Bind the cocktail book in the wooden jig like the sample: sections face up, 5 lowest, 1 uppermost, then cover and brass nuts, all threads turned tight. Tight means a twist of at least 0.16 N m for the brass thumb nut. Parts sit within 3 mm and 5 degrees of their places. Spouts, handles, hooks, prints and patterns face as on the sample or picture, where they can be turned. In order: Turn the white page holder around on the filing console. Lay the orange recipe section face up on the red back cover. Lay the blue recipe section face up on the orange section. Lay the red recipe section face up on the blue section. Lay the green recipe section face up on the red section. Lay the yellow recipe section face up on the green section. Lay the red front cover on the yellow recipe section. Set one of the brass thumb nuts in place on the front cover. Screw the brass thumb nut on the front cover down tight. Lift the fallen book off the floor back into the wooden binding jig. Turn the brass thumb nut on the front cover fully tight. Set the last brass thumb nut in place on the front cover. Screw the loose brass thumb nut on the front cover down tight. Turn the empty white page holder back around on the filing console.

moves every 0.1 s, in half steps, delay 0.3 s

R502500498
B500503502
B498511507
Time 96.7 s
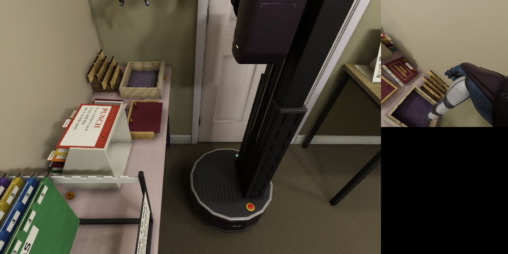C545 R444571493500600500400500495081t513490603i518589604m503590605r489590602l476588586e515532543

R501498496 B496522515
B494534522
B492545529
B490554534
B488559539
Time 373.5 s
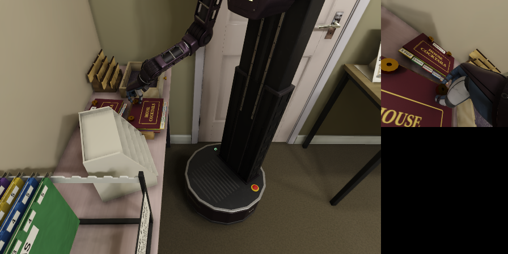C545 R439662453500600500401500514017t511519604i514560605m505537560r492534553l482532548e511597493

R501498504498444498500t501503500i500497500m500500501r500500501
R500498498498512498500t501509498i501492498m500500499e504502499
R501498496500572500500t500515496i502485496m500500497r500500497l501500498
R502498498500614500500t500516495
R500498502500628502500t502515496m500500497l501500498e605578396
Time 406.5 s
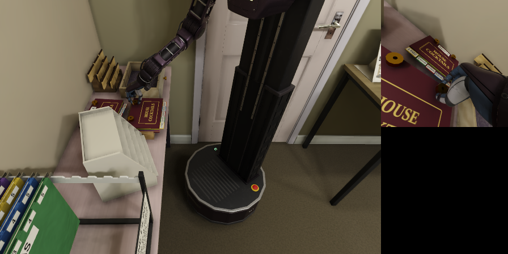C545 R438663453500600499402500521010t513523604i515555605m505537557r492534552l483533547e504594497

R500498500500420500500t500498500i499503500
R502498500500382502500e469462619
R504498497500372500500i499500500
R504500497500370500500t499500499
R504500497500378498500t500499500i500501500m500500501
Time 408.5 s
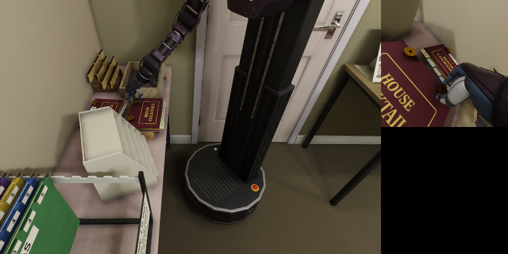C545 R438663453500600499401500489010t512524603i513555604m506536559r492534553l483533547e499589505

R500500500502518502500t500498500i499502500m500500502e497502484
R500500500500448502500t500498500i499502500
R502500502500398500500
R502498502500376500500i500499500
R502500500500372500500i500499500e429434611
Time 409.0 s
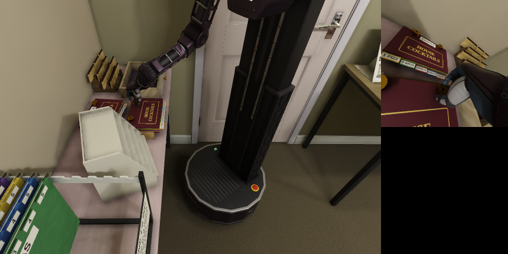C545 R438663453500600500411500546013t511521604i513557604m506536559r492533553l482533547e507597485

R503500495500370498500
R502500500500398498500
R500498502498442500500
R502498502498480500500
hold
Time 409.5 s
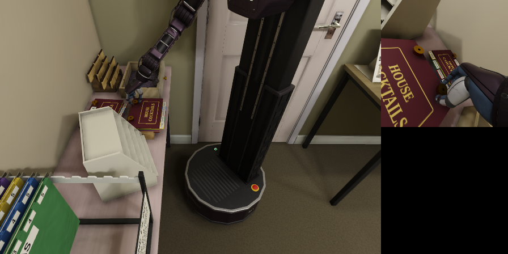C545 R438663453500600501413500452014t511520604i513557605m506536559r492533553l482533548e495586508

hold
R502498498
Ri500499499
hold
Ri500498499
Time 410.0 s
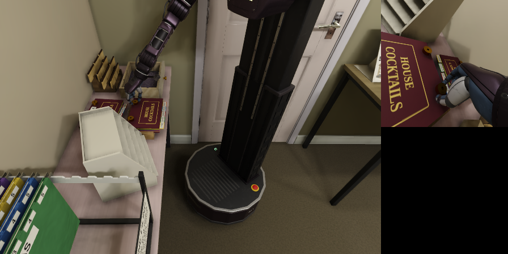C545 R438663453500600500421500439014t511520604i512558605m506536559r492533553l482533548e488580512

R504498497500492500500
R504498497500482500500
R502498500500480500500
R502500500500488500500
R502500500
R502500500500498500500
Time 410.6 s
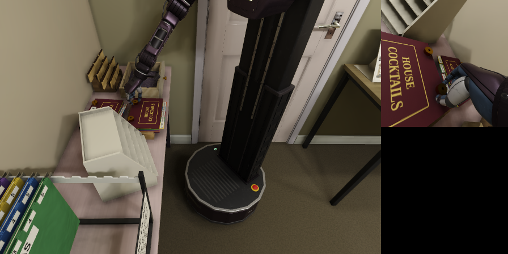C545 R438663453500600500424500435014t511520604i512557604m506537559r492533553l482533548e486579512

R502498500
Ri500497500
Rt502499500i501500501m500499503r500500502l500500501
R502500498500502500500i501501502
Rt501504500i500503501m500500503r500500502l500500502
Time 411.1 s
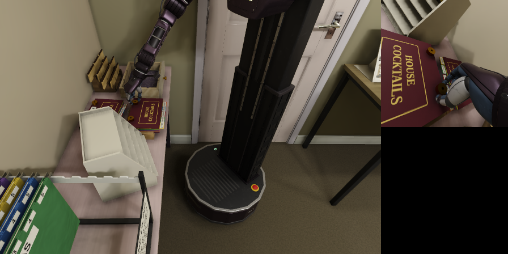C545 R438663453500600500428500430014t511520604i512558604m506537559r492533553l482533548e484577512

hold
hold
Rt500499500i500497499
Rt501509498i502487497m500501499r500501499
Rt502523492i503475492m500500498r500500498l500500498
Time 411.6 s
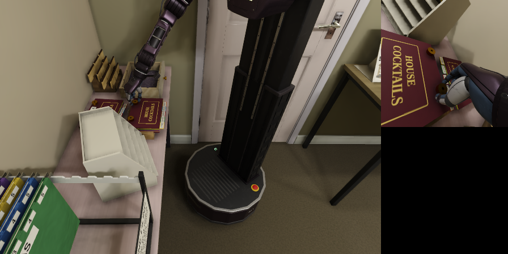C545 R439663453500600500428500431013t513522604i513560605m506536562r492533555l482533550e484577512

Rt504535483i506466483m500500497r500500497l501500498
Rt505536481i507466482
R502498500500502500500t505537481i507465481m500500497r500500498l501501498
R502498498500514500500r500500498
R502500498500530500500t504536481m500500497r500500498l500500498
R502500498500546500500r500500498l500500498
R502498498500556500500
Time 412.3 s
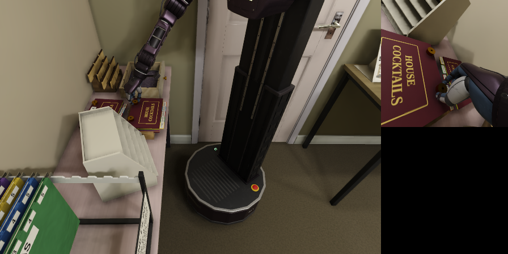C545 R438663453500600500427500431009t513525604i513555605m506536559r492534552l483533547e485577512

R500498500502560500500m500500497r500500498l500500498e554542471
R500500500502560500500
R498500502502560502500
R500498502500560502500t510535482i505466482m500501499r500501499l500501499
R500498502500560502500
